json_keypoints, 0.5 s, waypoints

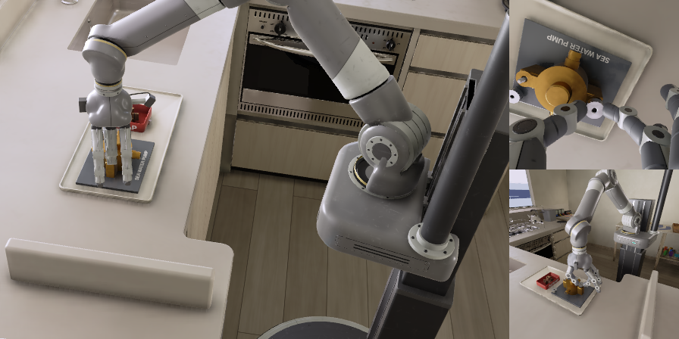R 675 39 88, 0 0 -100, -49 87 0, 18, tips 0 -21 174, 30 95 176, 0 20 177, -30 95 176. Camera 110 1155 1150, 15 -74 -66, -95 -29 11
{"arm": {"points": [675.3, 38.6, 208.3, 684.4, 22.5, 88.2, 665.7, 55.3, 88.4], "thumb": [0.0, -21.1, 174.4], "index": [30.3, 94.7, 176.4], "middle": [0.0, 20.0, 177.0], "ring": [-30.3, 95.4, 175.8]}}

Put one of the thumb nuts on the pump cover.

{"arm": {"points": [674.8, 40.3, 208.0, 668.8, 30.1, 88.0, 680.7, 49.8, 88.0], "thumb": [0.0, 9.7, 158.9], "index": [30.3, 94.1, 176.5], "middle": [0.0, -25.0, 150.0], "ring": [-30.3, 95.1, 175.9]}}
